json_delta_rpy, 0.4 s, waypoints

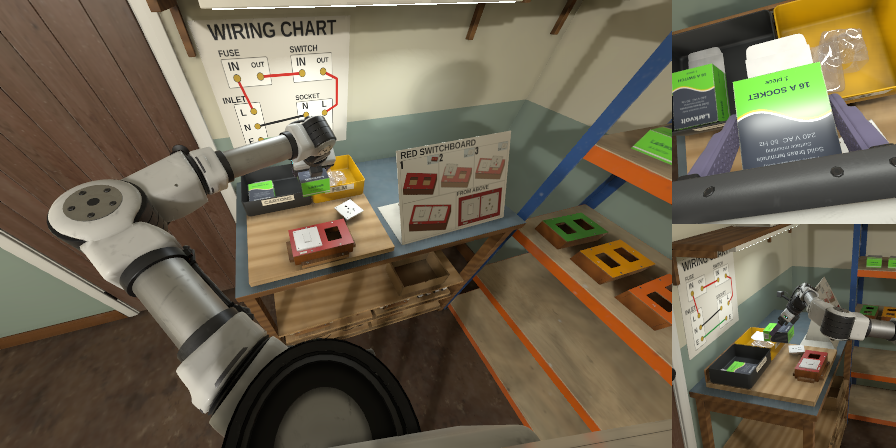R 848 -1 198, 61 10 -78, 17 -98 1, 85. Base. Camera 249 -9 601, 67 -8 -74, -12 -99 0

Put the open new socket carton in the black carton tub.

{"arm": {"position": {"x": 11.0, "y": 70.5, "z": -0.2}, "rotation": {"roll": 0.3, "pitch": 0.3, "yaw": 0.0}, "grip": 0.74}}
